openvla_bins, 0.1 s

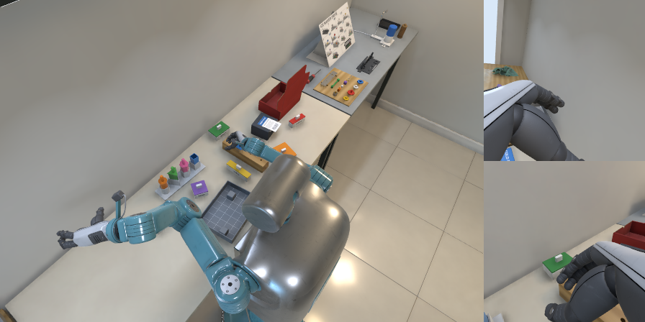R -68 -82 1580, -69 34 64, 17 -78 60, 32, tips 15 23 124, 21 70 126, 4 71 125. L -450 174 906, -59 -18 78, 73 -52 44, 96, tips 15 12 123, 21 -106 124, 4 -106 125. Base. Camera 1381, 3 -61 -79

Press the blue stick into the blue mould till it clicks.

144 124 132 126 133 134 86 128 128 128 128 128 128 128 128 128 128 128 128 128 128 128 255 128 128 128 128 128 128 128 128 128 128 128 128
